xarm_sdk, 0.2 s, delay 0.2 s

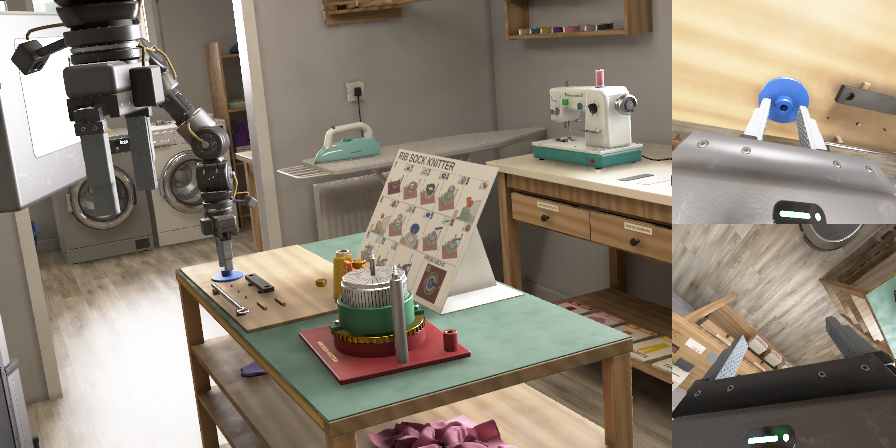R 396 -494 427, 0 0 -100, 0 100 0, 110. L 203 653 44, 0 -1 -100, 46 -89 1, 37. Base. Camera 677 -1294 557, -10 97 -22, 99 8 -10
right.set_servo_cartesian([395.9, -493.7, 426.9, 180.0, 0.0, 180.0])
right.set_gripper_position(850)
left.set_servo_cartesian([202.5, 653.3, 43.7, 179.5, 0.3, 27.7])
left.set_gripper_position(288)
base.move(0.0, 0.0, 0.0)

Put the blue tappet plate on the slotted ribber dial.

right.set_servo_cartesian([396.2, -493.6, 426.8, 180.0, 0.0, 180.0])
left.set_servo_cartesian([202.4, 652.9, 26.6, 179.5, 0.1, 27.7])
